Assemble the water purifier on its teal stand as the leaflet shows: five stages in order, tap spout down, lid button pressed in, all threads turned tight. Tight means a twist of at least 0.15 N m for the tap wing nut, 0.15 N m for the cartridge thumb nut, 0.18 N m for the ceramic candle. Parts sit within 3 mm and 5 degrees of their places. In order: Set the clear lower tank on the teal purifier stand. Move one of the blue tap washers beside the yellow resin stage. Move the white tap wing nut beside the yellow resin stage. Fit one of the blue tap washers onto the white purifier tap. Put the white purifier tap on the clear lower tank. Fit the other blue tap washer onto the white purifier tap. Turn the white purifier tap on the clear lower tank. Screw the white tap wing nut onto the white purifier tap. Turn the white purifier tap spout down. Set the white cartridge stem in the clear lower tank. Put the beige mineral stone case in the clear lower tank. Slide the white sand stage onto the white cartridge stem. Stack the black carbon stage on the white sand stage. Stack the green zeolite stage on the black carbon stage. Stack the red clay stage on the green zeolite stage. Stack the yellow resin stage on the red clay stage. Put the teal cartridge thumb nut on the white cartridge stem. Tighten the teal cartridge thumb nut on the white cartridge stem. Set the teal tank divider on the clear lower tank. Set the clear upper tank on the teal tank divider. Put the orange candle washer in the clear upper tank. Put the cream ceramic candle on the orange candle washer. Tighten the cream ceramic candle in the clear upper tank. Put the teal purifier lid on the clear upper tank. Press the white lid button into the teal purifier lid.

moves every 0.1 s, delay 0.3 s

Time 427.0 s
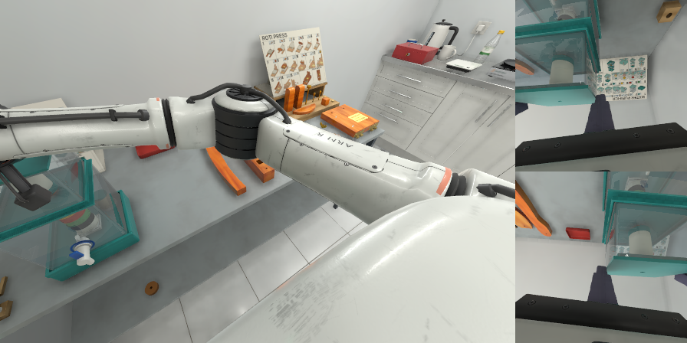C547 R389559331451552570416492447000e492534309 L349558306458552574416508446000e373528181 E468546

R502500501 L499499499
R506498503 L495498496
R511491506 L490491493
R512485508 L488485493
R511483507e508490508 L489483494
R508486506e508490507 L492485495
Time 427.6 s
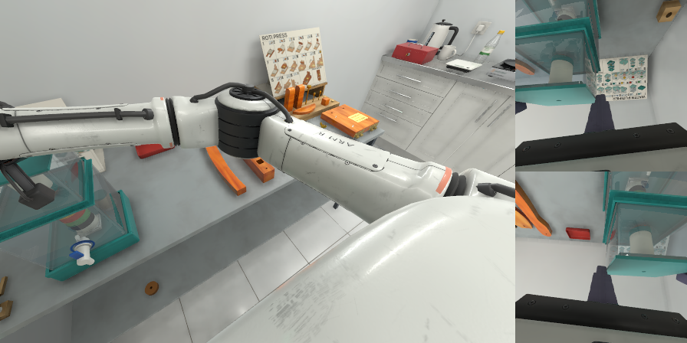C547 R390558332451552570416492447000e493534310 L348558306458552574416508447000e373528180 E468546

R504492503 L495492497
L498497499
hold
hold
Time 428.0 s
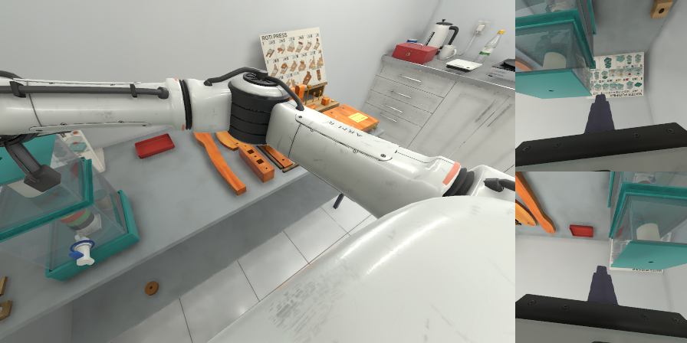C547 R394552335451552570416492446000e497531314 L344552303458552574416508447000e373527178 E468546

L501500500 E501500
E515500
E540498
E573497
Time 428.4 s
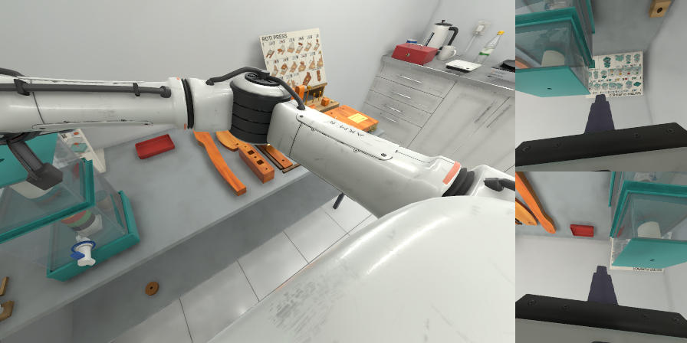C547 R395552335451552570416492447000e497531314 L343552303458552574416508447000e373527178 E468546

E604495
E629494
E645493
E650492
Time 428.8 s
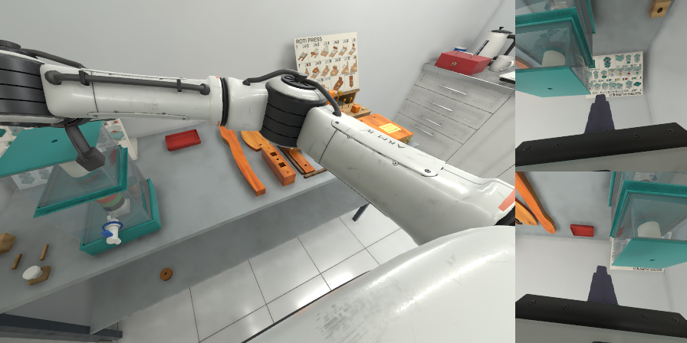C546 R417552353465552578407492464000e513531313 L360552331473552581407508464000e365527203 E479546

E644493
E627493
E601495
E568497
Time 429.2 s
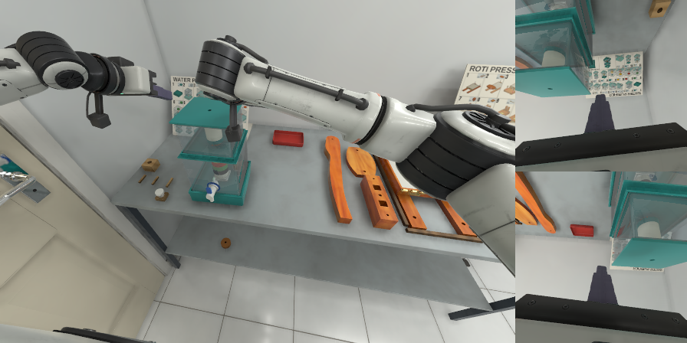C545 R503553376517552584403492525000e558532288 L445553391525552581404508525000e374528284 E515544

hold
hold
hold
hold
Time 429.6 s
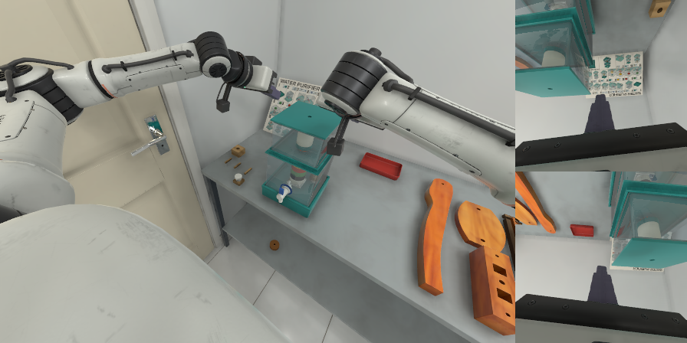C543 R563553360550552569422492562000e577532257 L516553398557552564422508562000e408528330 E539543

hold
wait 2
L491506499497499502500
L480513497494497505510
L470523495492494508506
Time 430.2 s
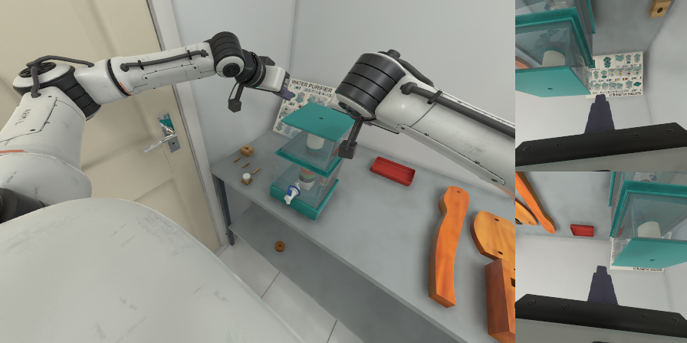C543 R567553358552552567424492565000e577533254 L521553398559552562424508565000e411528333 E541543

L463533494489493510510
L463542494489493510500
L467546494490494509520
L473549495492495508500
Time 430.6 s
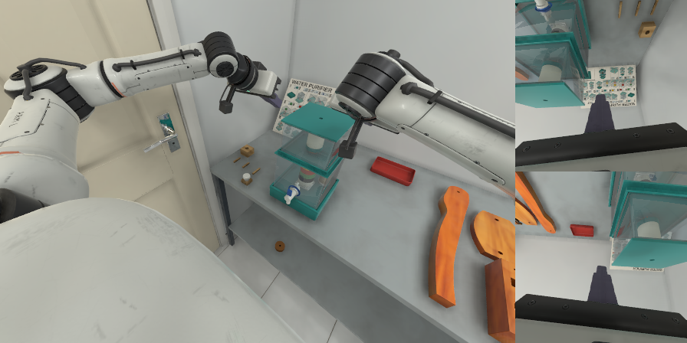C543 R567553358552552567424492565000e577533255 L511561396550563560420507559000e408529331 E541543

L478550496493496506529
L481552496494496505500
L482552497495496505510
L483552497495497505500
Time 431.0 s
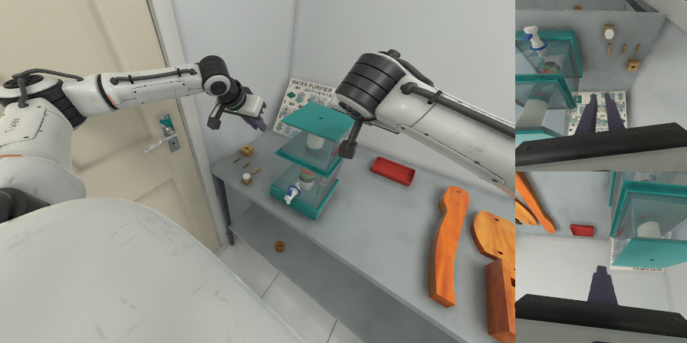C543 R567553358552552567424492565000e577533254 L498581394536576553414505551029e404532329 E541543

L483552496495497505510
Re500500499 L484550496496497504500e504504503
L486546497496497504500
L491534499
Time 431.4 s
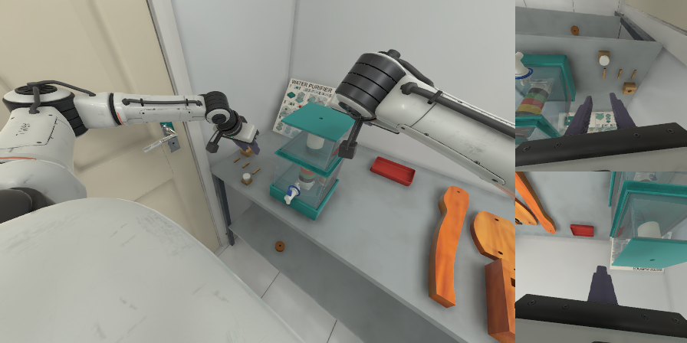C543 R567553358552552567424492565000e577533254 L490604392528583548411502546050e404535329 E541543

L495525498498500501500
L498513499
hold
hold
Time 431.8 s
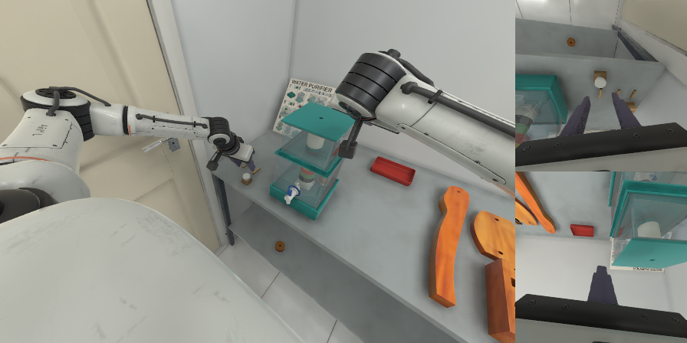C543 R567553358552552567424492565000e577532254 L485622391522586545410500543051e406537330 E541543

L500499500
L500501500
L500506501500499500500
L500513501
L500521501
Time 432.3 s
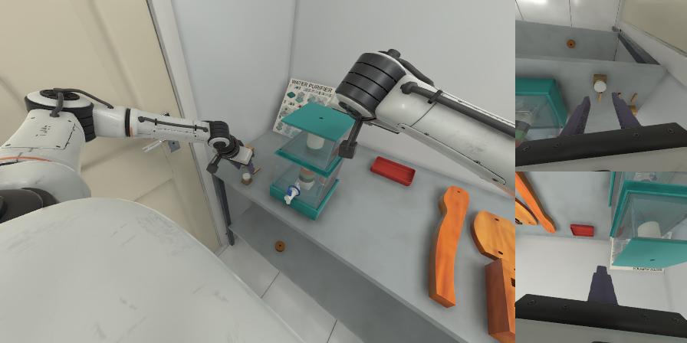C543 R567553358552552567424492565000e577532254 L485624391522587545410501544051e407538330 E541543

L500525501501500501500
L500521500
L500514500
L500507500e503500502
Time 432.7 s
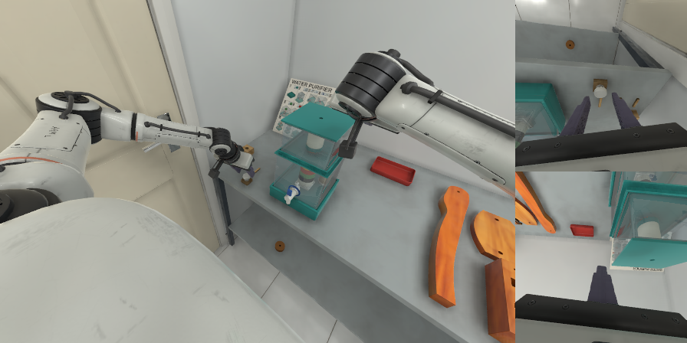C543 R567553358552552567424492565000e577532254 L485631391522587545410500543051e408540331 E541543

Le503498502
hold
hold
L499500500500500500460
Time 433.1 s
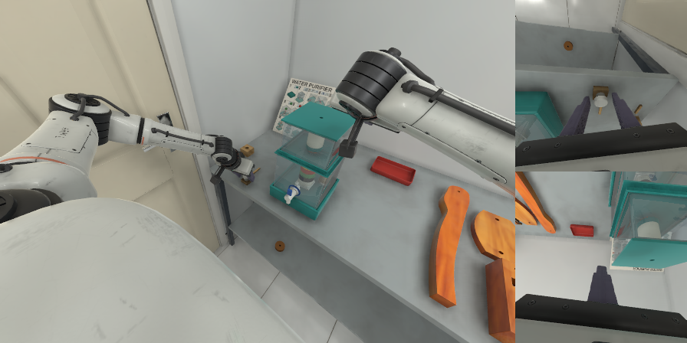C543 R567553358552552567424492565000e577532254 L485636392521586546410500543051e411541333 E541543

R500500500 L499500500500500500460
L500500500500500500460
L500500500500500500460
L500500500500500500469
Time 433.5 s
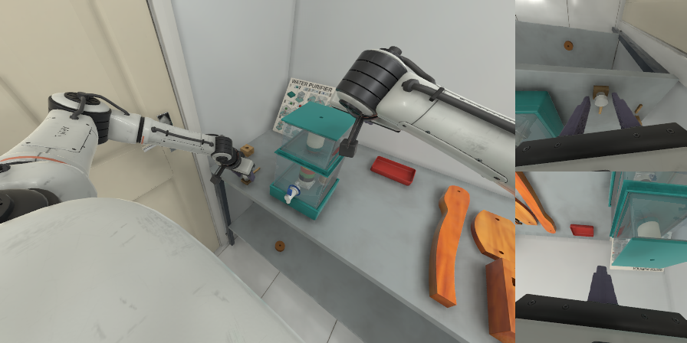C543 R567553358552552567424492565000e577532254 L485636392521586546410500543051e411540333 E541543

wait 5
R504495494502497502500 L500490500
R508488488505493505500 L500477500
R513481480507490507500 L502463500
R516476475508488508500 L504453500
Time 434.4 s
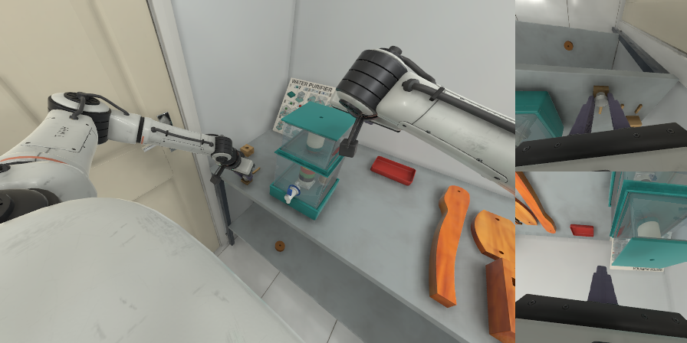C543 R567552358552552567424492565000e577532254 L485636392521586546410500543030e411540333 E541543

R516475474509486508500e545507457 L507448499499501500500
R515475475509487508500 L510447498
R513479479507489507500 L512446498500501500500
R509485484505491505500 L512447498500502500500e504486501
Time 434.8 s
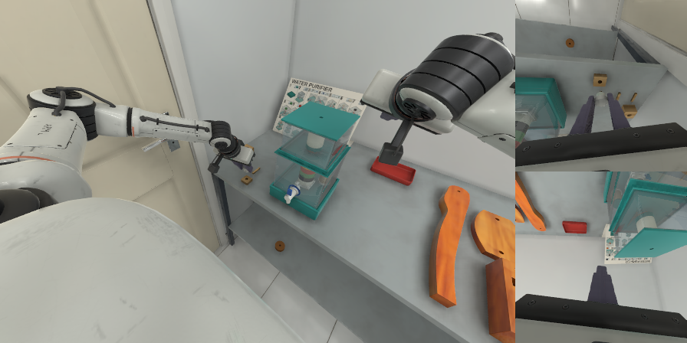C543 R572545350537549579418479552000e593535243 L486621392521586546410500543030e407537331 E541543

R505492492503495503500 L512447499
L512446499500501500500
L512447498500501501500
R500500500 L512447499500501501500
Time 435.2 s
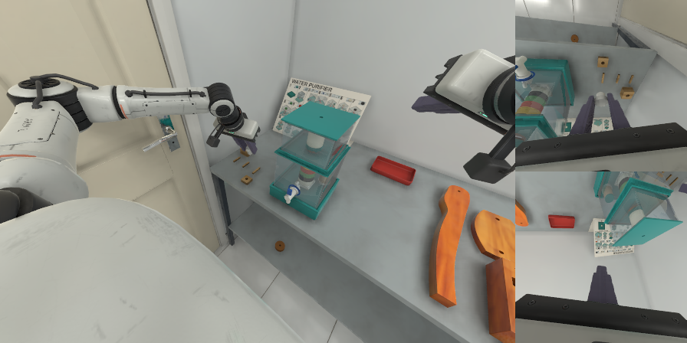C543 R578536342520543588413466536000e606538226 L490600391523586545410500545030e406532330 E541543

L512446498500502500500
L512446498e515479504
L512447499500501500500
L514447499500501500500
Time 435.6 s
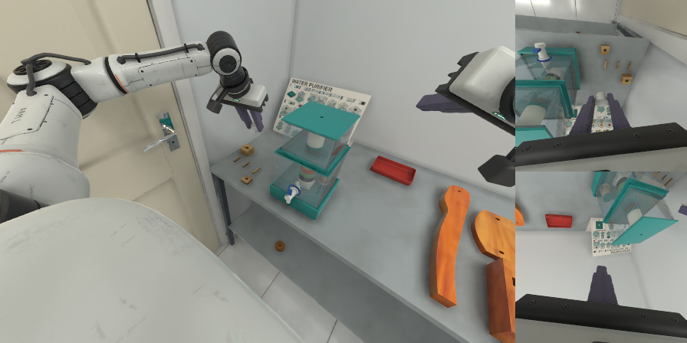C543 R578535340517542589413464533000e607538225 L496573390523587544412500547030e411526332 E541543

L522452497500502500500
L531459495501504500500
L542475493501505500500
L551490491501506500500
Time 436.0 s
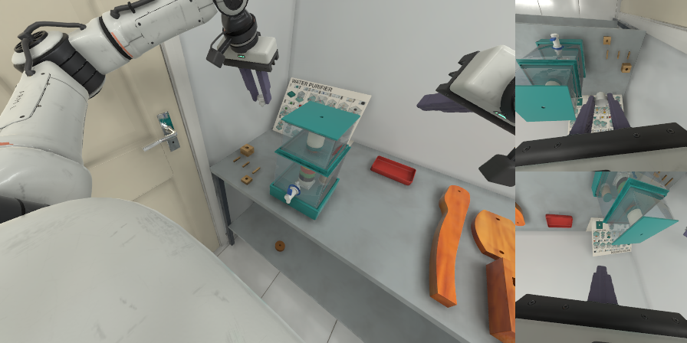C543 R578535340517542589413464533000e607538225 L501549389524587543413500549030e419517334 E541543

L554504491500506500500e538490503
L553512491500506499500e536494502
L549520492501506499500
L544525493501505499500
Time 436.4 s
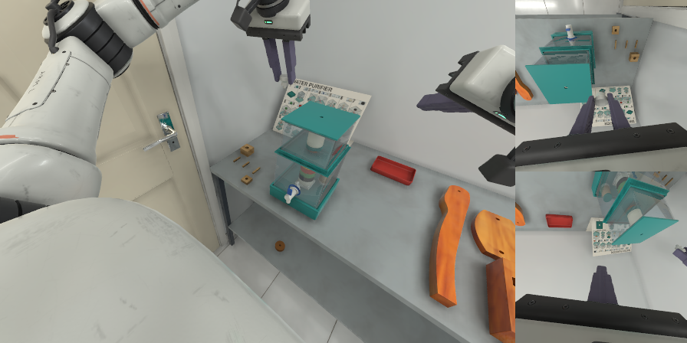C543 R578535340517542589413464533000e607538225 L519537386527587542417500555030e435509337 E541543

L534522495500504499500
L523515496500503500500
L511507497
L503502499
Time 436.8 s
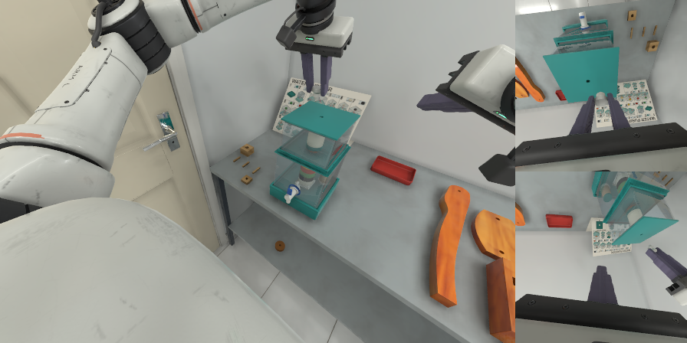C543 R578535340517542589413464533000e607538225 L540545382531587539421500562030e450509338 E541543

L500500500500500499500
hold
hold
hold
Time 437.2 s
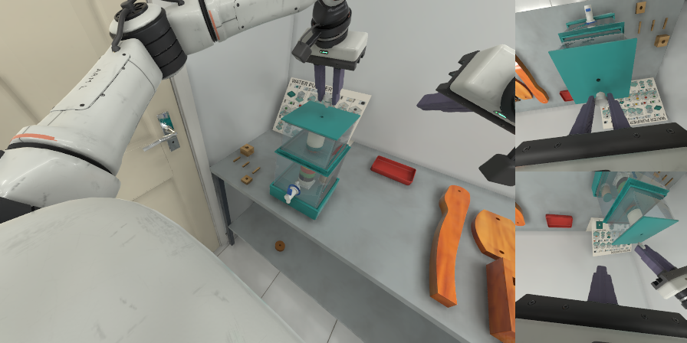C543 R578535340517542589413464533000e607538225 L547549381531587539423499564030e455511338 E541543

hold
R500500501
hold
R500501501
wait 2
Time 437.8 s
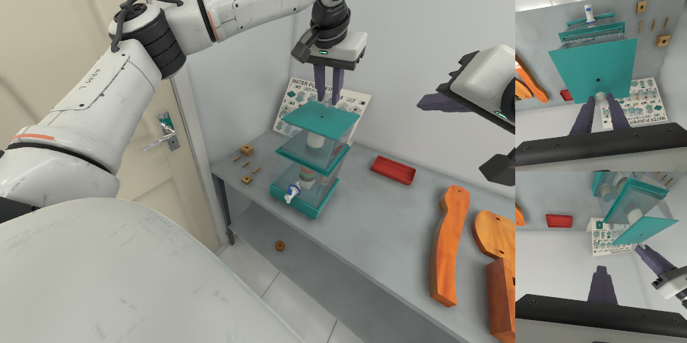C543 R579535341517542589413464533000e607538225 L547549381532586539423500564030e454511338 E541543

hold
L495502494
L491505489
L491510489
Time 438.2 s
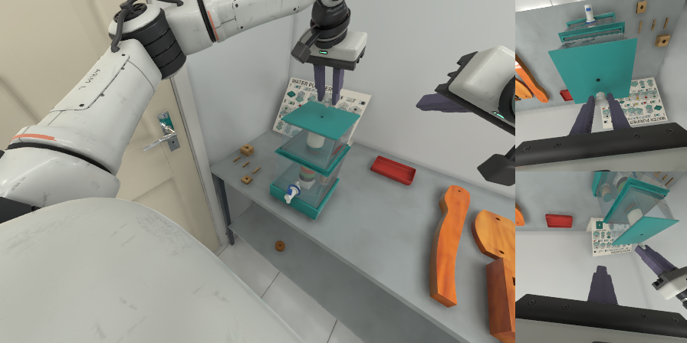C543 R579535341517542589413464533000e607538225 L547549381532586539423500564030e454511338 E541543

L494514492500500501500
L498514496
L499510499e497500500
hold
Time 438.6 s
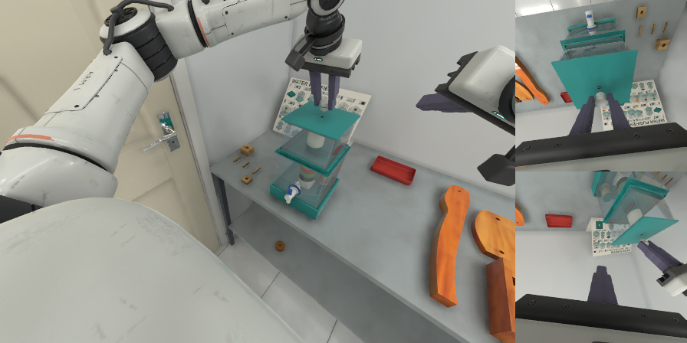C543 R578535341517542589413464533000e607538225 L544551378532586539423500564030e450512339 E541543

hold
hold
L500504500
L500508500
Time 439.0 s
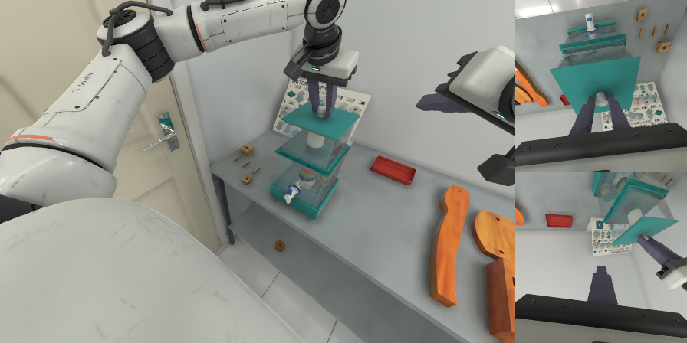C543 R578535341517542589413464533000e607538225 L543556376532586539423499564030e449512339 E541543

L500510500
L500513500
R501501501 L500513500
L500512500
L500508500
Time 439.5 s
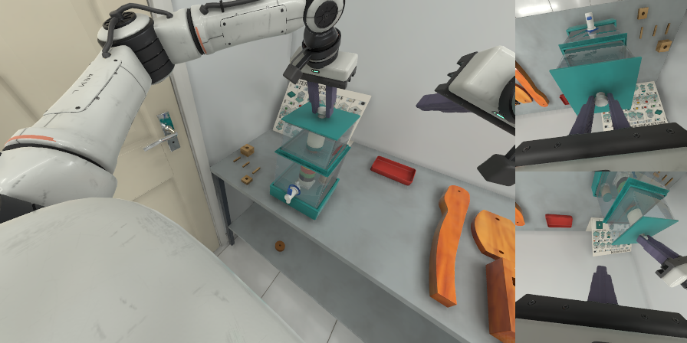C543 R579535341517542589413464533000e607538226 L543556377533586540423499564030e448513340 E541543

L500504500
L500500500
L500497500
L500496500
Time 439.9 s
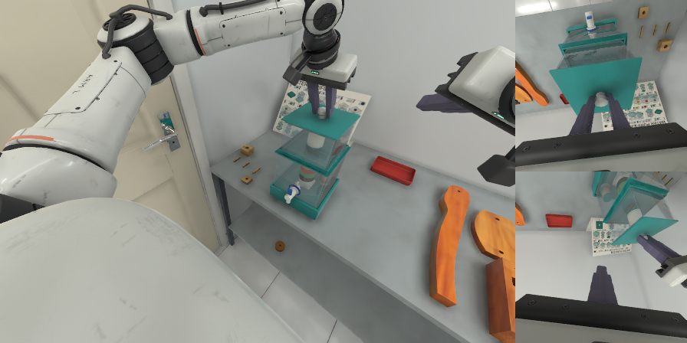C543 R579535341517542589413464533000e607538226 L543556377533585540423499564030e448513340 E541543

hold
hold
hold
L501502499
